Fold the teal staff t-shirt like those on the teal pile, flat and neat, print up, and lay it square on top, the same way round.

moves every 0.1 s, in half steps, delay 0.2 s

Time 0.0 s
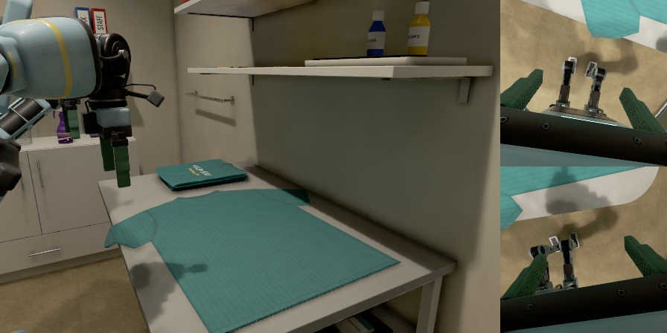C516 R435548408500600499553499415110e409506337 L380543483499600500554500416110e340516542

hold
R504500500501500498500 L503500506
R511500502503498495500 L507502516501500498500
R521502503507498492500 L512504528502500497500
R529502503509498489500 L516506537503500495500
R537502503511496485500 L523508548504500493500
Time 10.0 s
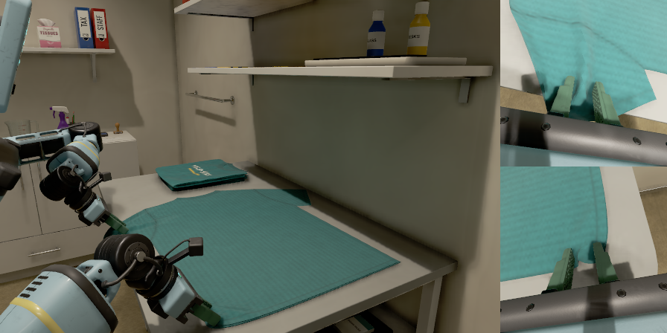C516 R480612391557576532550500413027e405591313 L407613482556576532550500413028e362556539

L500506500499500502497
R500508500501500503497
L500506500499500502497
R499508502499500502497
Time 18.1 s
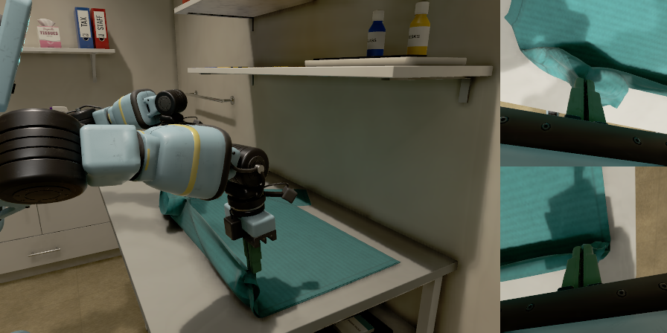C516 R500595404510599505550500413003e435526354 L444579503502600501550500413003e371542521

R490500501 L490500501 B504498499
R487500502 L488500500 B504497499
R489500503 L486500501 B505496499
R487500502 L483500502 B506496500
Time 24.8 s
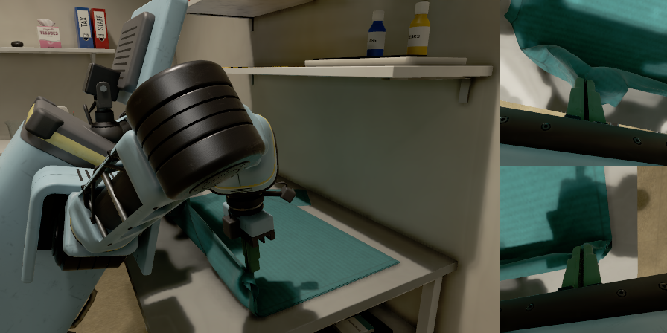C516 R500595403510599506550500413003e486514328 L443579503502600501550500413003e399545562

R518504508496500507500 L529510514495500509500e505490496
R518506508495500509500 L530512515494500510500e508500498
R519510511494500510500 L535518520493500512500e514514499
R521512512492500514500 L538524522492500514500e521516496
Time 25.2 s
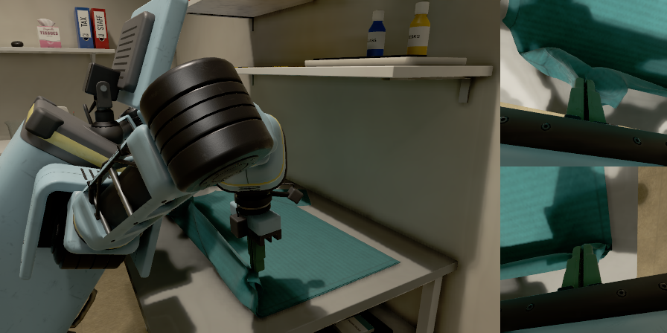C516 R503595405506600503550500413003e488513331 L448580505497600498550500413003e400544562

R523512513492500514500 L542526524492500514500
R523514513492500514500 L540528523491500516500e526512492
R523514513493500512500 L538528522491500516500e525500489
R522514510493500512500 L538528522492500514500e525506489
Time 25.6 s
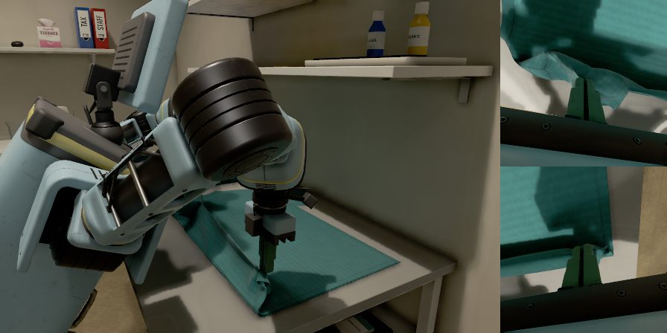C516 R507598407495600497550500413003e493513338 L456586510486599492550500413003e404547561

R520514509492500514500e530520529 L536530521492500514500e532514488
R521514512492500514500e534530524 L535532520491500516500e533518487
R519516511492500514500e532528525 L535534520491502516500e534510485
R517516510493500512500e527526525 L533532519492502514500e533502482
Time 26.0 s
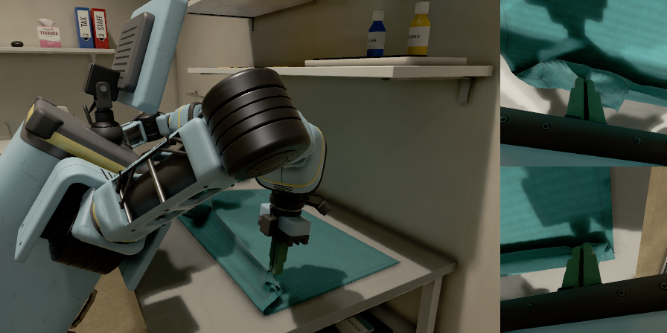C516 R512601410484598491550500413003e501517347 L465593515472595484550500414003e412550558

R517516507493500512500e526528524 L529532517492500514500e534506480
R517516507492500514500e525528526 L528532516491500516500e535506479
R516516509492500514500e524528527 L526534515493500517500e537504475
R514516508493500512500e522526526 L524532514494500515500e537512475
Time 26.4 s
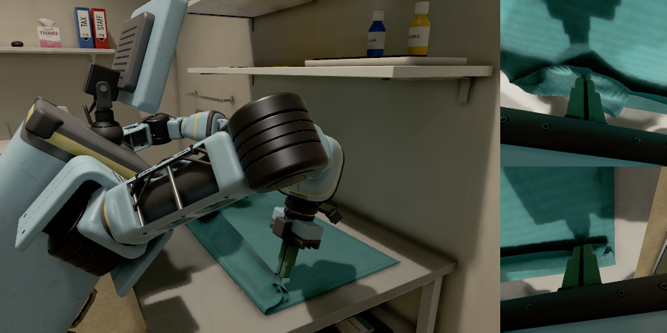C516 R516605412474595485550500413003e507523353 L472600519461589477550500413003e420551553

R510514506494500510500e519524523 L521530512493500512500e535518479
R509512505494500510500e515524518 L516528509494500510500e528512479
R507512504495500509500e514524512 L510526506495500509500e522506482
R503508502497500505500e510520506 L509520505497500505500e517502487
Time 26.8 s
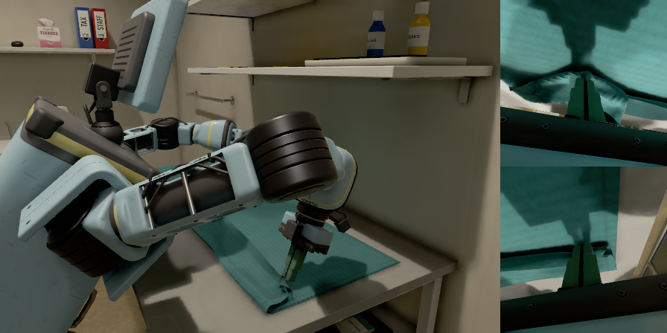C516 R518608414466592481550500413003e511527357 L476606522453584473550500413003e426554549

R502504501
hold
R500500500 L500500500
hold
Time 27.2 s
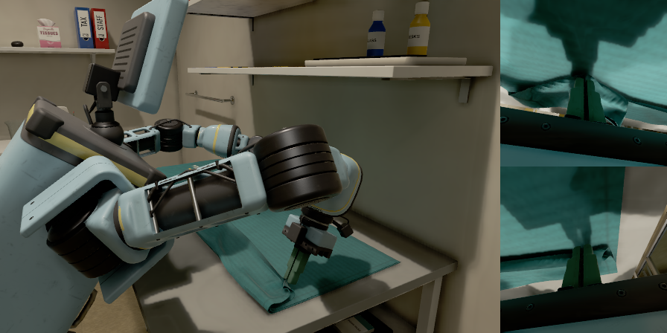C516 R519609414463591479550500413003e513531359 L478610523450582471550500413003e429554547

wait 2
R502500497500500500540 L497500501500500500540
R504500493 L497500501500500500540
R505500491 L495500501500500500539
R505500491 L495500501
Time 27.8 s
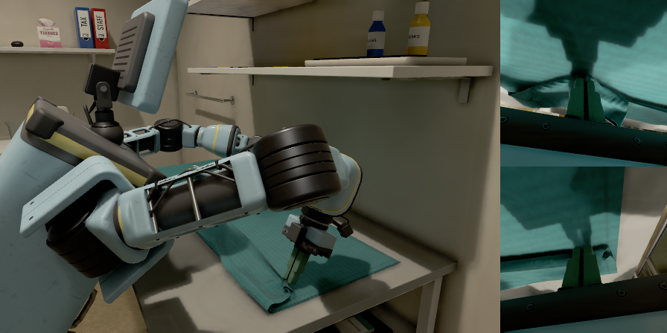C516 R519609414463591479550500413008e513531359 L478610523450582471550500413005e429554547

R505500491 L495500501
R505500491
L497498501
R503498499 L499498502
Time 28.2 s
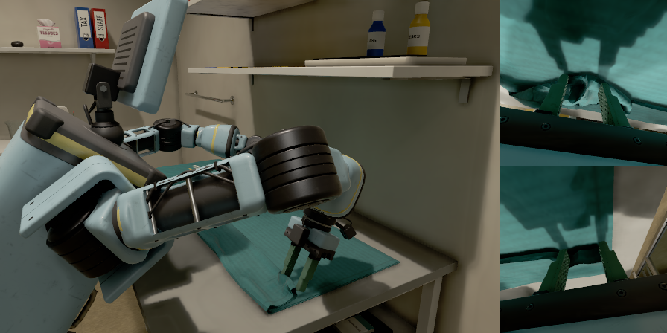C516 R520609412463591479550500413043e512531357 L476610523450582471550500413044e428554548

R505490503503500495500 L508492507502500497500
R509480505506500490500 L517484510505500491500
R514466508509500484500 L524474514509500484500
R519458511511500481500 L527466518512500479500
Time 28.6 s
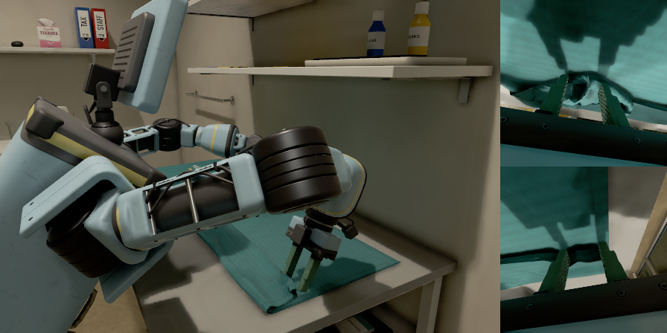C516 R521608412465591480550500413043e512531356 L477609524451583472550500413044e428554548

R523456516513500477500 L523460516514500476500
R527458518514500476500 L516458512514500476500
R529460519514500476500 L509458505514500476500
R530462520514500476500 L502458501514500476500e463462516
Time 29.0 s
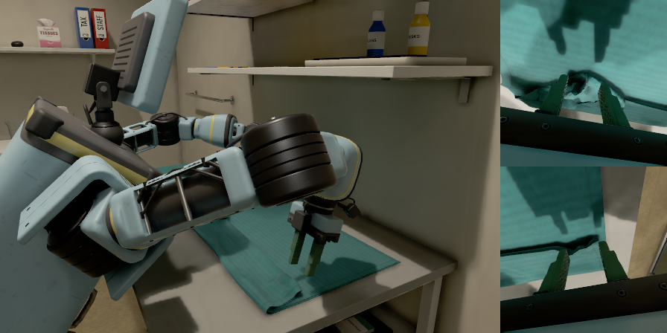C516 R525600414478597488549500413043e509526352 L482602527464591479550500413044e426548548

R529464521514500476500 L496458500514500476500e461462517
R530468524514500476500 L490456497513500477500e462466515
R532470525513500477500 L488456493513500477500
R531474522512500479500 L483460490513500477500
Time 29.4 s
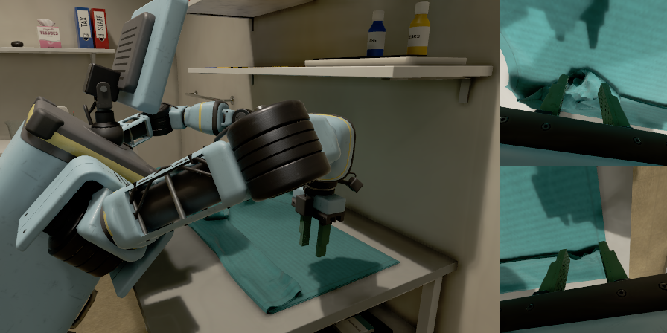C516 R532592418496600498550500413043e506523349 L483593527481598490550500413044e418541552

R526482519510500483500 L483468490508500482500
R517488514507500488500 L484478491505500487500
R509494508504500493500 L491490495503500495500
L498496499
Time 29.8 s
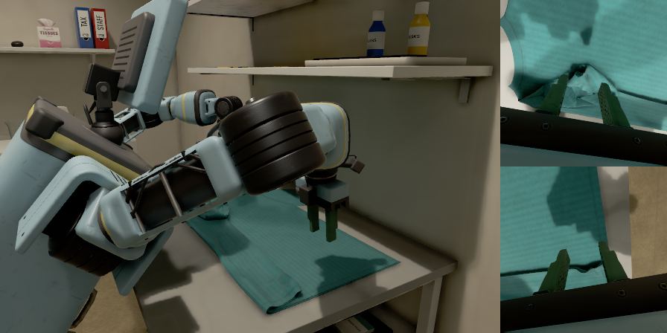C516 R538586423512599507550500413043e504520348 L480584526498600499550500413044e410535555

hold
hold
R500500500 L483506493498500503538
L466512483497500505500
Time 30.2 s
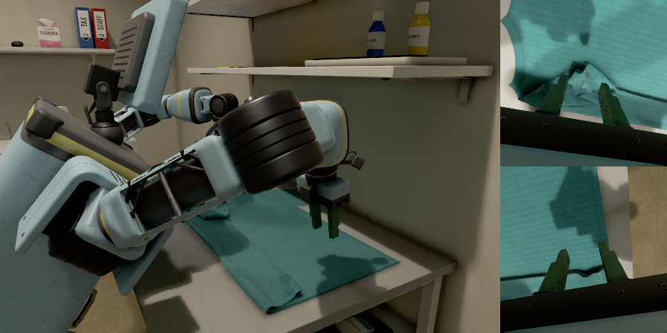C516 R539585424515598509550500413043e504520348 L479583525500600500550500413044e408534555

L454518476496500507500
L446520474495500509500e475502511
L442520472494500510500e475502511
L442520472494500510500e477508512
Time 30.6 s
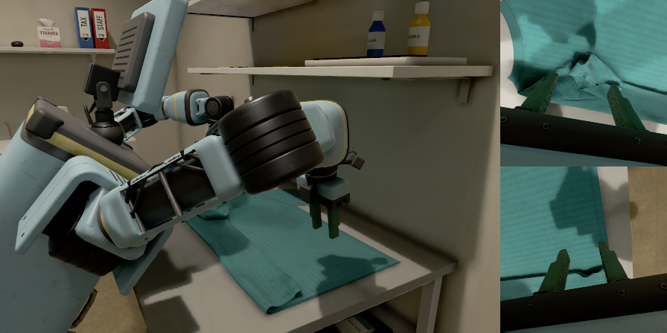C516 R539585424515598509550500413043e504520348 L472585522497600498550500413078e405535557

L449518476495500509500e480510511
L460514482496500507500e483508509
L478508490497500505500e495500501
L493502496e500500500
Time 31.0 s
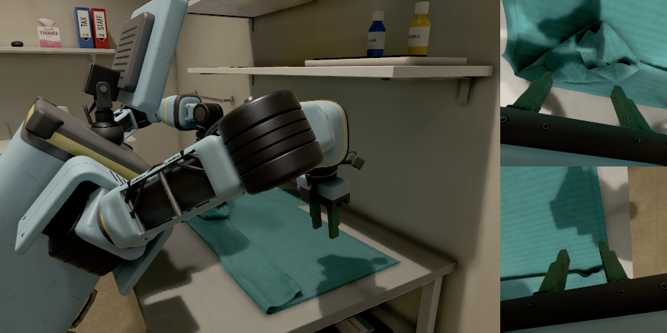C516 R539585424515598509550500413043e504520348 L460589516490599494550500413082e400537559

hold
hold
L500502500500496500460
L501504498501492498460
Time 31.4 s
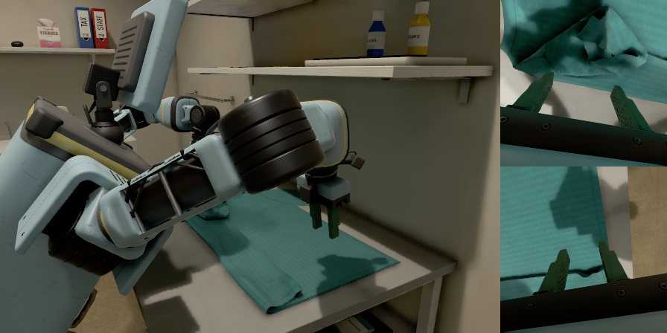C516 R539585424515598509550500413043e504520348 L457590514488599493550500413082e399537560

L501504498501488498460
L503504499503484499472
L503506499503478499500
L504506498503476499500
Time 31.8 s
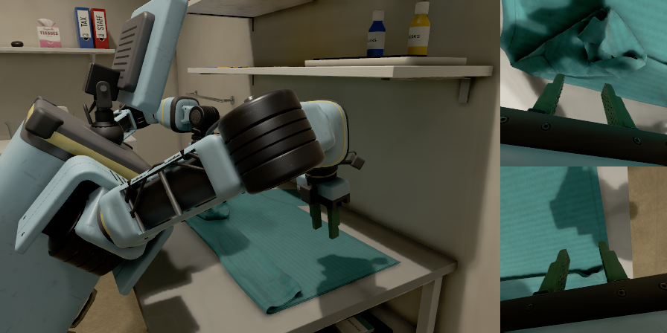C516 R539585424515599509550500413043e504520348 L457591514489599493555500416047e399537560

L503506499503474499500
L504508498504472498500
L504508498504470498500
L502508497502470497500e498490496
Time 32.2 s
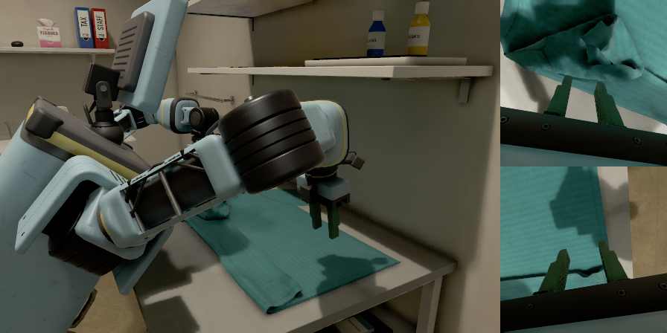C516 R539585424515598509550500413043e504520348 L458592514490599493569502427033e399537560

L501508498502472497500
L501508498503472499500
L504506498503472499500
L504508498504472498500e503510502
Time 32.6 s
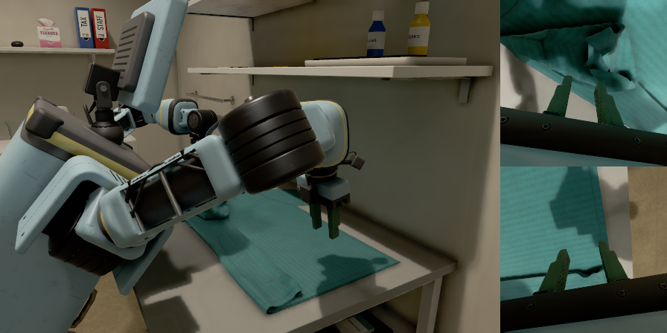C516 R539585424515598509550500413043e504520348 L459594513494600494583502444033e398536560

L503508499504470498500e500520507
L503508499503472499500
L504508498503472499500
L502508497502472497500
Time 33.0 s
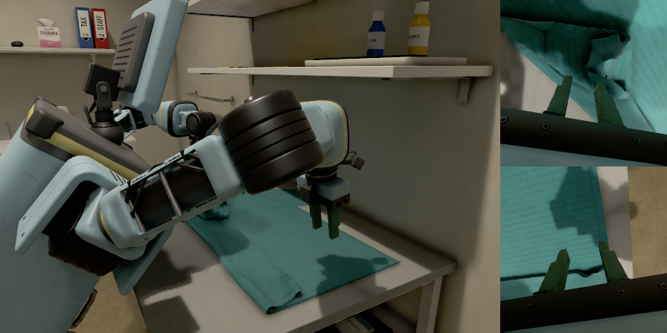C516 R539585424515598509550500413043e504520348 L459596513496600496593502464033e399538560

L501508498502472497500
L503508499503470499500
L504506498503472499500
L504506498504474498500
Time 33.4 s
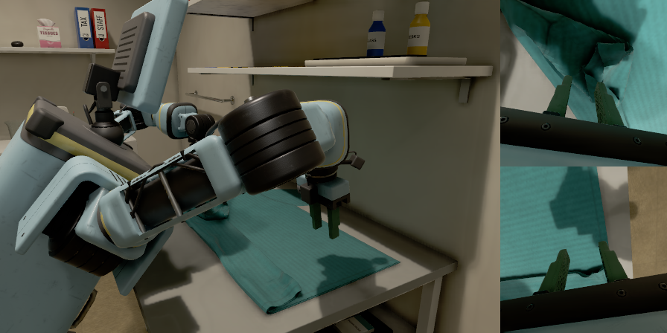C516 R539585424515598509550500413043e504520348 L460597512499600497599501485033e399538560

L501506498504478498500
L501504498503482499500
L500504500500486500500e502494497
L502502501500490500500
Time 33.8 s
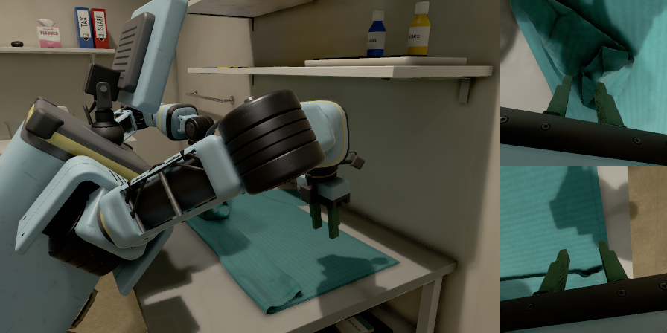C516 R539585424515598509550500413043e504520348 L460599512500600499600500505033e400537560

hold
hold
hold
L498510499
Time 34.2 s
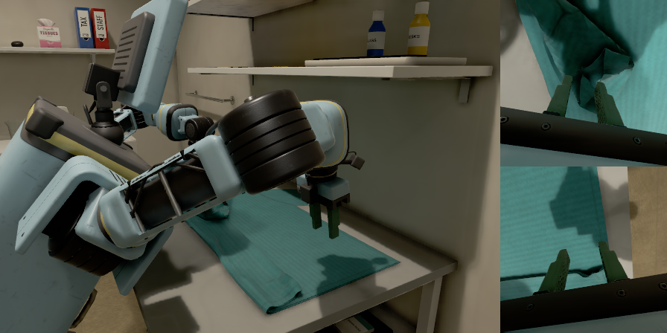C516 R539585424515598509550500413043e504520348 L461599512500600500599500513033e400536559

L498520499
L500530500
L500532500
L499534502
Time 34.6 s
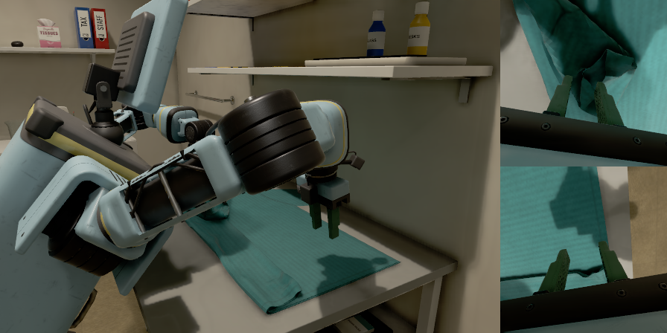C516 R539585424515598509550500413043e504520348 L461602512500600500599500513033e401537560

L499534502
L500530500
L500522500
L500512500
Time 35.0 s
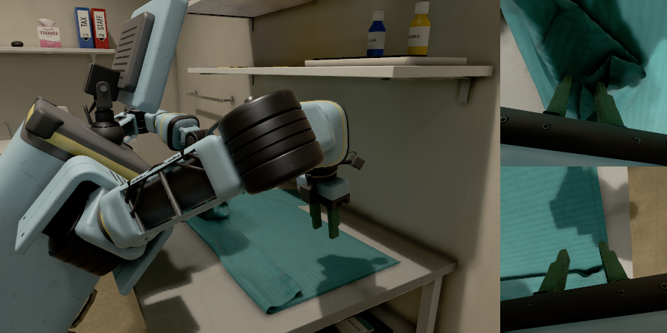C516 R539585424515598509550500413043e504520348 L460610512500600500599500513033e402542560

hold
hold
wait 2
L500500500500500500490
L500500500500500500490
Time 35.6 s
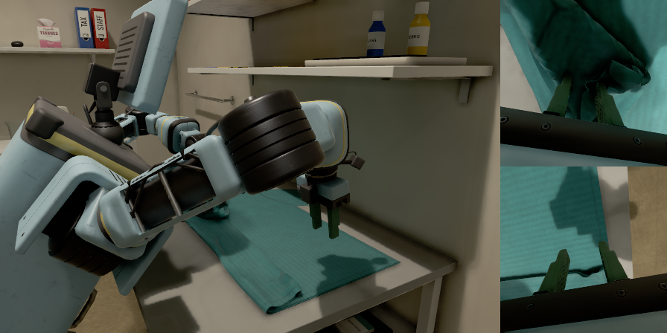C516 R539585424515598509550500413043e504520348 L460612512500600500599500513033e402543561

L500500500500500500490
L500500500500500500490
L500500500500500500492
L500500500500500500493
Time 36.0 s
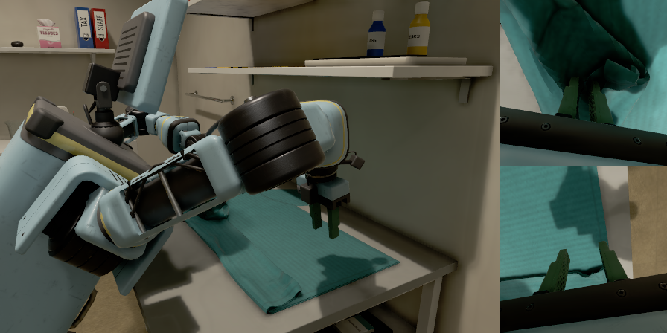C516 R539585424515598509550500413043e504520348 L460612512500600500599500513013e402543561

hold
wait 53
L500496500500504500500
L501490503500508500500e496490500
L504484505498514499500e494488499
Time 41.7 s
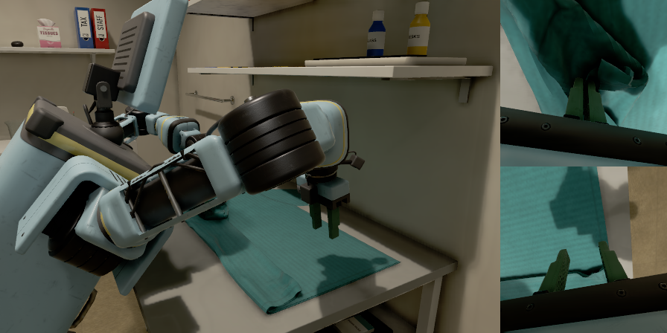C516 R539585424515598509550500413043e504520348 L460612512500600500599500513004e402543561

L506478506497518501500
L507474508497524501500
L508470509497528501500
L508472509497530501500
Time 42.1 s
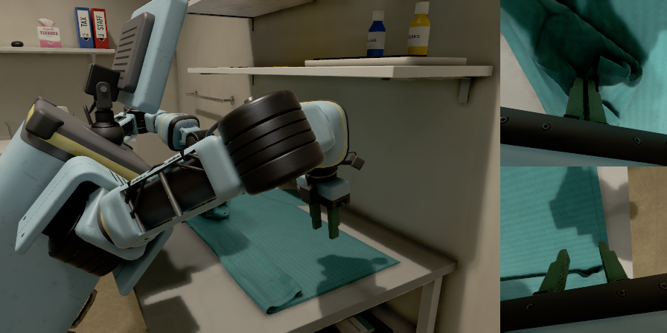C516 R539585424515599509550500413043e504520348 L461609513500600499600500503004e401541560

L510474510497530501500
L512478511497530501500
L513484510497530501500
L513490510496530502500
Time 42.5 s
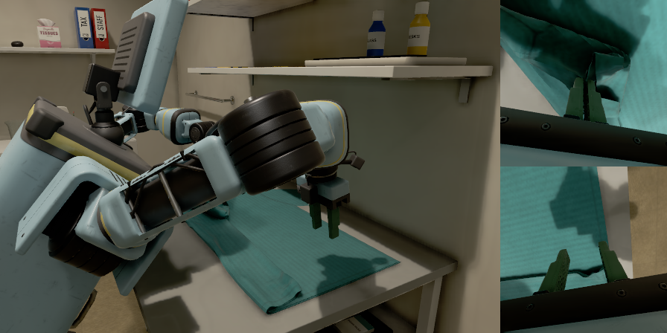C516 R539585424515598509550500413043e504520348 L463602515499600496598500481004e400540560

L515492511495530504500
L515494511495530504500e508500498
L515494511494530503500e512500495
L515496511495530504500e515502495
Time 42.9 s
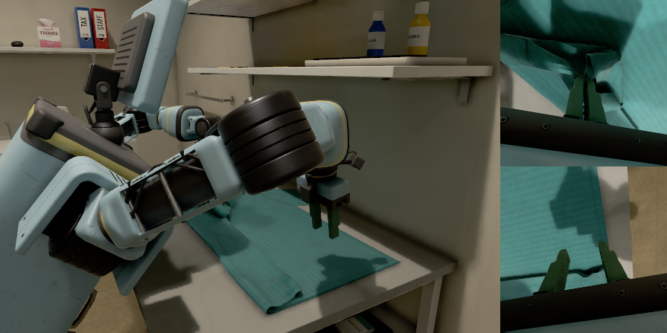C516 R539585424515598509550500413043e504520348 L466600517496600494591501459004e402541560

L515496513495528504500
L517496514495528504500
L518496513495530504500
L518498513495530504500
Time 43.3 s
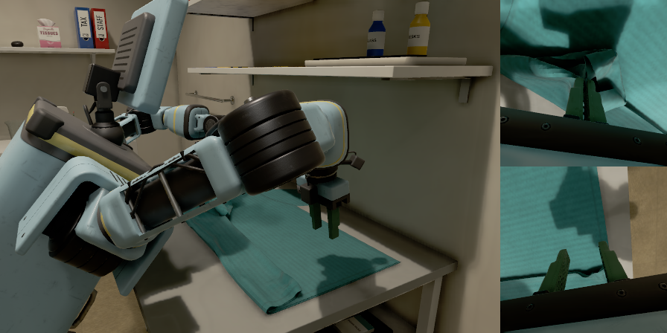C516 R539585424515599509550500413043e504520348 L469599520491599491580501439004e405542559

L518498513495528504500
L516498512495524504500
L515498511496520502500
L512500507498516503500
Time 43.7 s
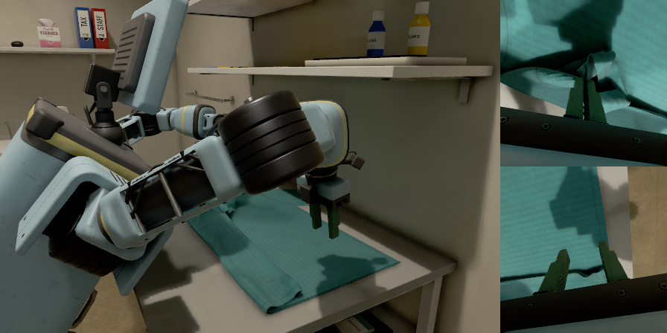C516 R539585424515598509550500413043e504520348 L473598523486598489564501423004e410543558

L506500506499510502500
L503500502500504500500
L502500501500502500500
hold
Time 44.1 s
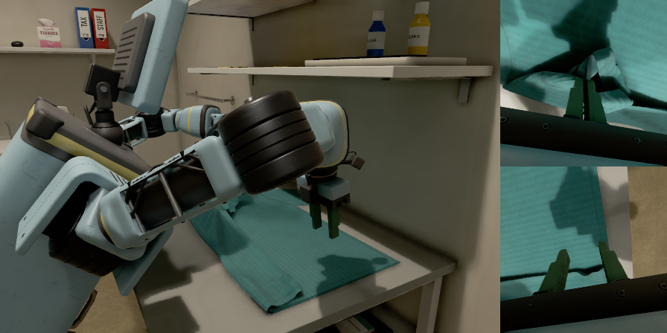C516 R539585424515598509550500413043e504520348 L476598525483598489554500416004e413544556

hold
hold
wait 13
L487500499501500498500
L472502500502500497500e472490512
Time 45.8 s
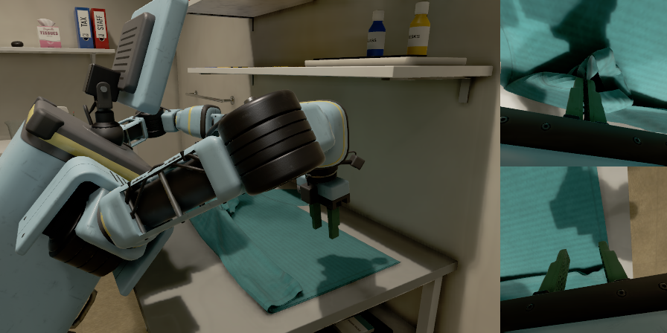C516 R539585424515598509550500413043e504520348 L476598525482598489554500416004e413544556

L463504500503500495500e462496518
L460508498503500495500e460500518
L462512499503500495500
L469514498504502493500
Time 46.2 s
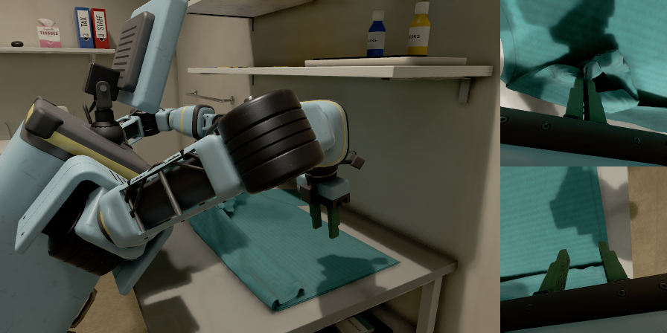C516 R539585424515598509550500413043e504520348 L470598524485598491554500416004e408543558

L473524498504504493500
L479534497503506495500
L487534499503506495500
L493528500502504497500
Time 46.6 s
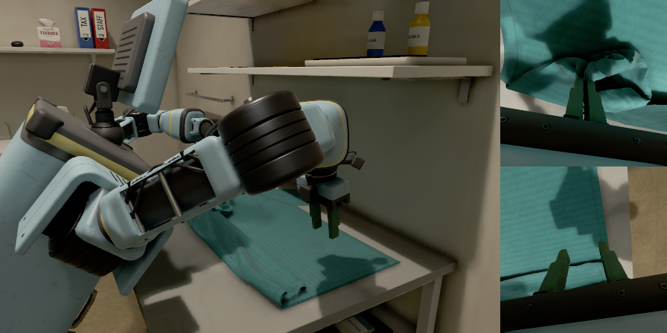C516 R539585424515598509550500413043e504520348 L463603524490599494552500415004e400545562

L496516500501502498500
hold
hold
hold
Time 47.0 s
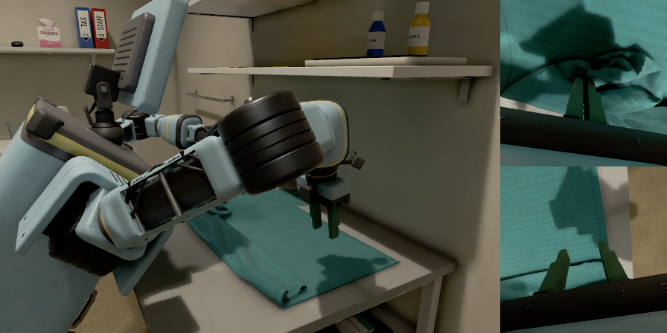C516 R539585424515598509550500413043e504520348 L461608524492600495550500413004e398548563

hold
L500500500500500500540
L500500500500500500540
L500500500500500500538
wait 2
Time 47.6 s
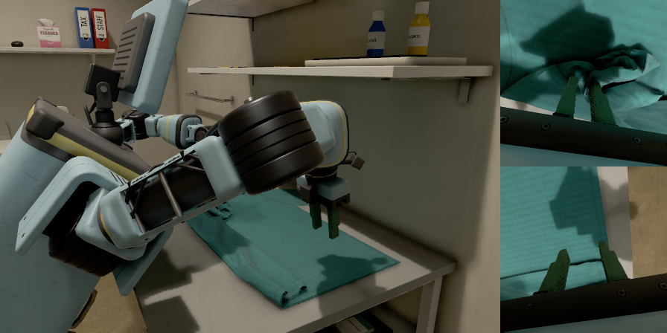C516 R539585424515598509550500413043e504520348 L461608524492600495550500413027e398548563

hold
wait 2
L500494500
L500484500
L503472499
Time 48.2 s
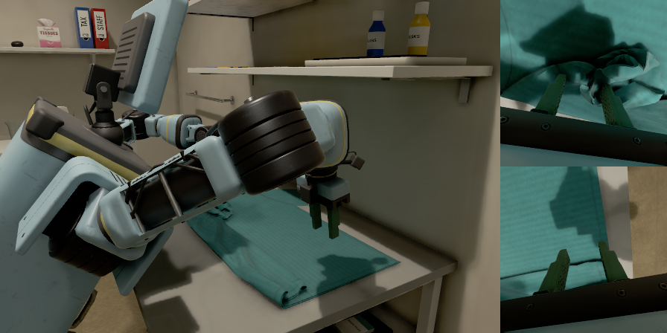C516 R539585424515598509550500413043e504520348 L461608524492600495550500413050e398548563

L504464498
L505460496
L509458496e507476492
L510462494e510474490
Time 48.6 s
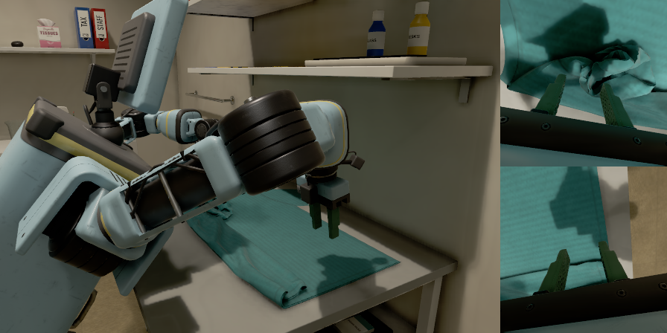C516 R539585424515598509550500413043e504520348 L462600523493600495550500413050e398545562

L509468496
L506480497
L504490498
hold
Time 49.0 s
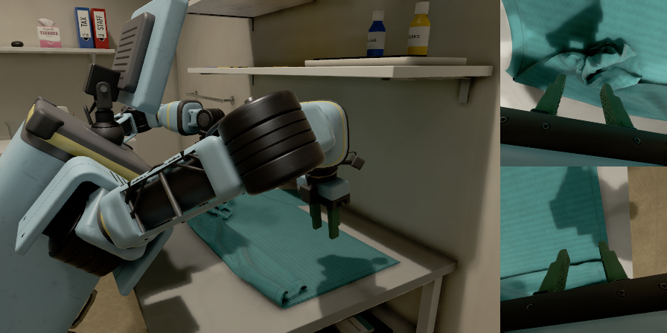C516 R539585424515599509550500413043e504520348 L464593523493600495550500413050e400541561

hold
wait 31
R498502499 L500500500500496500533
R498504496499500502500 L500500500502492501500
R496504495498500503500 L500500500502488501500
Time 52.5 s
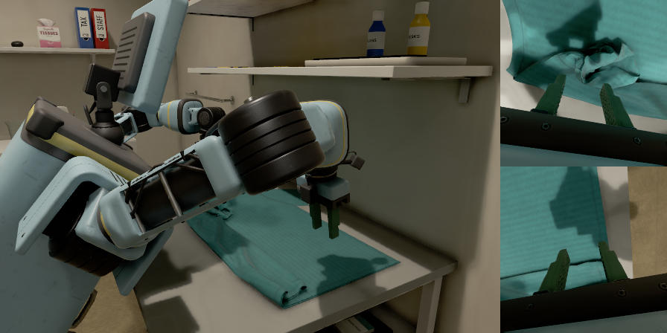C516 R539585424515598509550500413043e504520348 L464593522492600495550500413050e400540561

R494504494498500503500 L503502499501484498500
R492506493497500505500 L503502499501480498500
R491508492497500505500 L502500497501476498500
R490510490496500507500 L504500498501472498500
